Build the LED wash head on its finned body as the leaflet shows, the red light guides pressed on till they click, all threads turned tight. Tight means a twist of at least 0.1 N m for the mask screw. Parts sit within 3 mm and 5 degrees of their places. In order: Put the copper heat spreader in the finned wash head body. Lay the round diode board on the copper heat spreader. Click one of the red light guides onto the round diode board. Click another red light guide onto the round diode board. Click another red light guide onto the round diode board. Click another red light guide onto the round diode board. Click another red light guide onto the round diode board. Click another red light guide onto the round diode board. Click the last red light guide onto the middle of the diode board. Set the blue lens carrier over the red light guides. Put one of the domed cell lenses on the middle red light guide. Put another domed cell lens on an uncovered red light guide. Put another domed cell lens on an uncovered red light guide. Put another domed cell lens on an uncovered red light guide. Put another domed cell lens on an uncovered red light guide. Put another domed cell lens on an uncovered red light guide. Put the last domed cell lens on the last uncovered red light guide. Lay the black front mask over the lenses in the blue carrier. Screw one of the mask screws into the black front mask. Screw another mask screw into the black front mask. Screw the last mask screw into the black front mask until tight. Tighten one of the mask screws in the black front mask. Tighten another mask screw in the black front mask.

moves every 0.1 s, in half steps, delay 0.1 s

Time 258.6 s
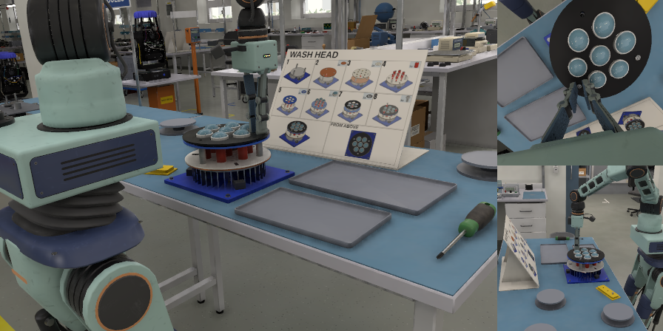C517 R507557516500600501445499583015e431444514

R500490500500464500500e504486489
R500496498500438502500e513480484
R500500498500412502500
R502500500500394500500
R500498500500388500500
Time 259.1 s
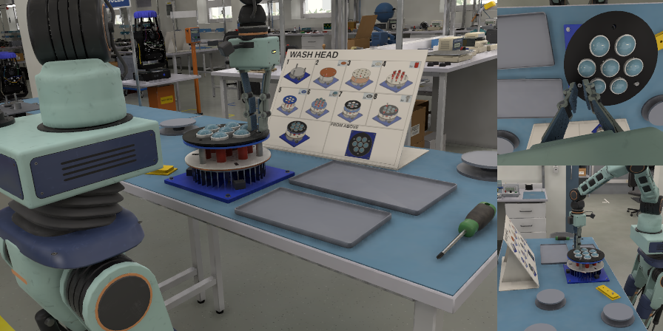C517 R507555516499600500409499541015e433439510

R500498500500388500500e526468468
R500500500500388500500
R500500500500386500500
R500500500500388500500
R500500500500388500500e528478468
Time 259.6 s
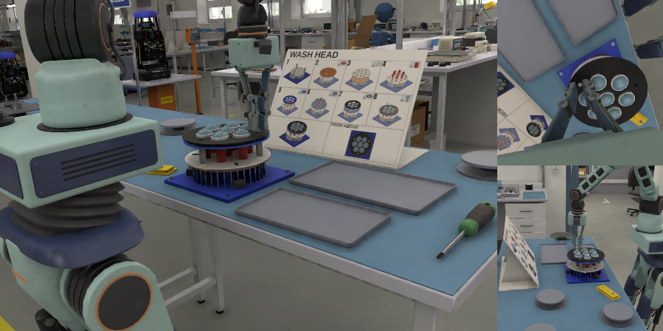C517 R508555516500600500421500439015e441430500

R500500500500388500500
R500500500500386502500
R500500500500388502500
R500500500500390500500e523488474
R498500500500390500500
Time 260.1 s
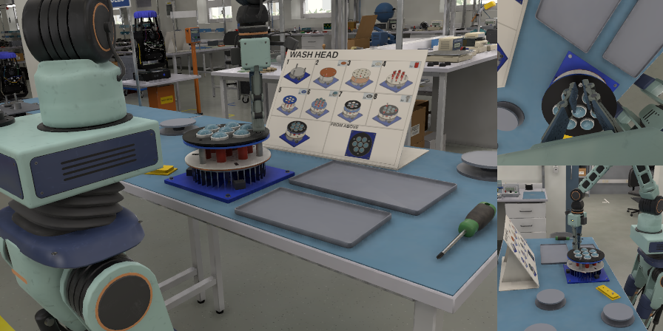C517 R508555516500600500516500401015e450424491

R500498500500386500500
R500500500500386500500
R500500500500388502500e520494479
R500500500500390502500
R500500500500390500500
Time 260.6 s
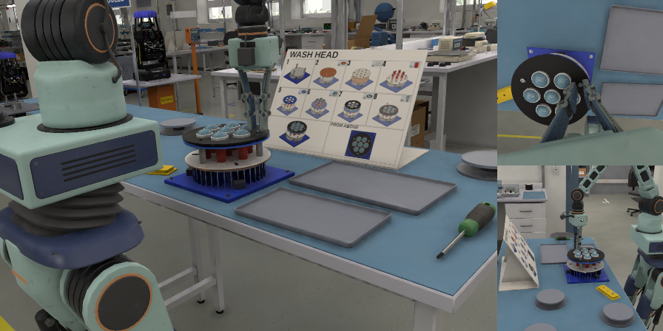C517 R508555516500600500595500468015e456422484

R500500500500386500500
R500500500500386500500
R500500500500388500500
R500500500500390500500e515496484
R500500500500388500500
